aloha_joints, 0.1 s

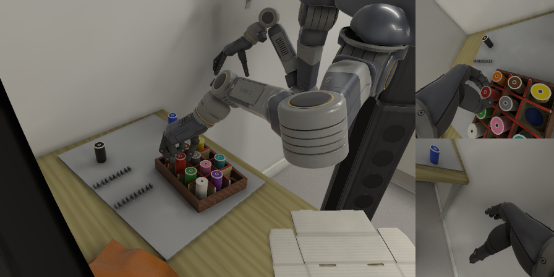R joints 95 8 -54 137 31 -107 -21, 324 -315 112, 0 0 -100, 100 0 0, 96, tips 15 -12 123, 21 106 124, 4 106 125, -13 107 122, -28 104 102. L joints 55 89 -108 118 42 -64 81, 462 188 89, 0 0 -100, -100 -5 0, 22, tips 16 -28 124, 24 -64 125, 6 -64 125, -10 -42 56, -22 -42 51. Torso joints 573. Base. Camera 384 872 627, 1 -82 -57, -100 -5 5
[0.953, 1.558, -1.893, 2.052, 0.734, -1.114, 1.422, 0.23, 0.016, -0.028, 0.124, 0.024, -0.064, 0.125, 0.006, -0.064, 0.125, -0.010, -0.042, 0.056, -0.022, -0.042, 0.051, 1.660, 0.143, -0.949, 2.383, 0.534, -1.876, -0.365, 1.00, 0.015, -0.012, 0.123, 0.021, 0.106, 0.124, 0.004, 0.106, 0.125, -0.013, 0.107, 0.122, -0.028, 0.104, 0.102, 0.573, 0.000, 0.000, 0.000]

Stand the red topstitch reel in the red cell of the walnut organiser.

[0.942, 1.534, -1.935, 2.038, 0.681, -1.102, 1.448, 0.07, 0.017, -0.048, 0.117, 0.022, -0.055, 0.122, 0.005, -0.054, 0.121, -0.011, -0.042, 0.056, -0.022, -0.042, 0.051, 1.659, 0.149, -0.948, 2.384, 0.538, -1.878, -0.360, 1.00, 0.015, -0.012, 0.123, 0.021, 0.106, 0.124, 0.004, 0.106, 0.125, -0.013, 0.107, 0.122, -0.028, 0.104, 0.102, 0.572, 0.000, 0.000, 0.000]
